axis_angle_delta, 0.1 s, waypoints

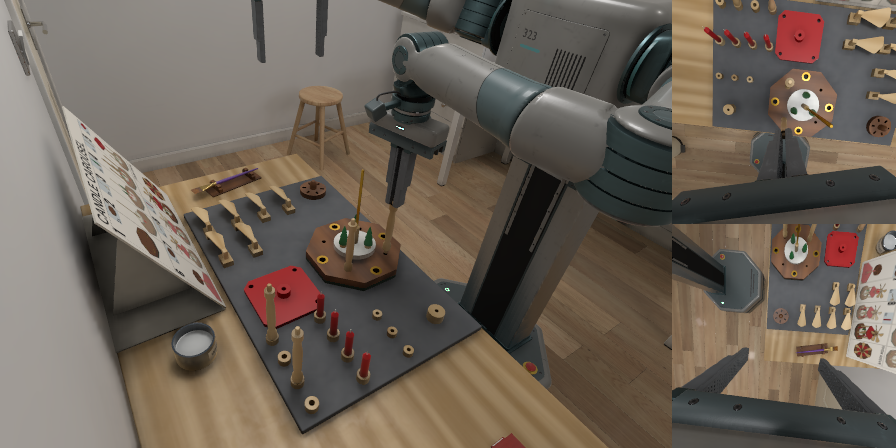R 525 -360 344, 0 0 -100, 100 -6 0, 128. L 496 17 179, 0 0 -100, 27 -96 0, 6. Base. Camera 952 495 622, -44 -65 -62, -85 52 6

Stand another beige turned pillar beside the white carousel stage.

right position: 0.0 0.0 0.0
left position: 0.0 0.0 -1.2; rotation: -0.11 0.95 0.30 0.4; gripper: 0.0
base: 0.0 0.0 0.0
